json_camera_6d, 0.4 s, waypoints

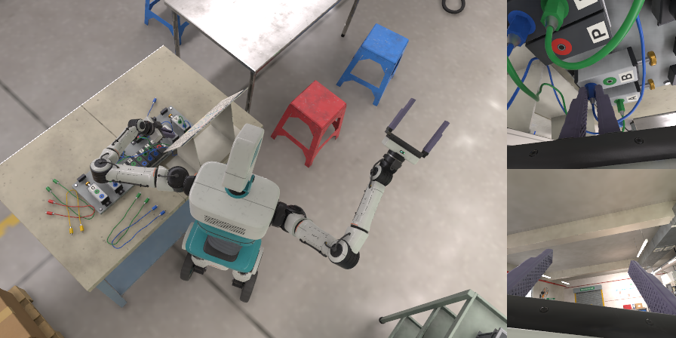R 581 -185 1420, 54 -81 -25, 84 53 11, 128. L -418 -177 2173, 44 7 90, -56 -76 33, 14. Base. Camera 1995, 10 -43 -90
{"right": {"position": [0.581, -0.185, 1.420], "rotation": [-0.045, 0.265, -0.963, 0.844, 0.526, 0.106], "gripper": 0.128}, "left": {"position": [-0.418, -0.177, 2.173], "rotation": [-0.707, 0.645, 0.291, -0.557, -0.761, 0.334], "gripper": 0.014}, "base": [0.000, 0.000, 0.000]}

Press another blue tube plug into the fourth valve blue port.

{"right": {"position": [0.581, -0.185, 1.420], "rotation": [-0.044, 0.264, -0.963, 0.843, 0.527, 0.106], "gripper": 0.128}, "left": {"position": [-0.419, -0.177, 2.170], "rotation": [-0.706, 0.645, 0.292, -0.557, -0.760, 0.334], "gripper": 0.029}, "base": [0.000, 0.000, 0.000]}
